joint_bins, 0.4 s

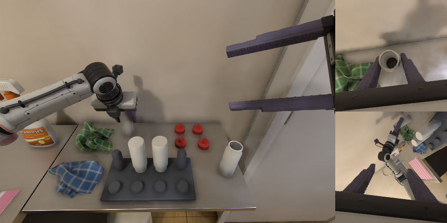R joints 51 57 -9 127 111 -68 -55, 394 -113 1267, 34 88 -33, -71 0 -71, 84. L joints 78 33 -73 89 57 -83 -126, 626 163 985, 47 0 -88, 0 -100 0, 51. Torso joints 394. Base. Head 0 37. Camera 157 0 1377, 80 0 -60, 0 -100 0

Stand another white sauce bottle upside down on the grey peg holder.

128 128 128 128 128 128 128 167 128 128 128 128 128 128 128 80 128 128 128 128 128 128
